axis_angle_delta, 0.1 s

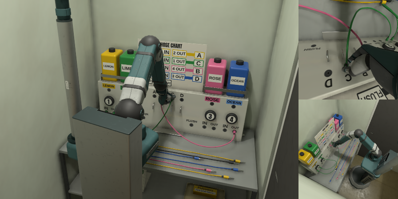R 714 81 248, 89 -29 -34, -12 58 -81, 1, tips 16 37 124, 16 60 126, 6 45 62. Base. Camera -812 -525 1072, 80 40 -45, 45 -89 1

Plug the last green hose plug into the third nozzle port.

position: 0.7 0.0 0.1; rotation: 0.02 -0.96 -0.27 0.7; gripper: 0.0; thumb: 0.4 3.6 -2.0; index: 0.9 -4.0 -2.3; middle: 0.0 0.0 0.0
base: 0.0 0.0 0.0
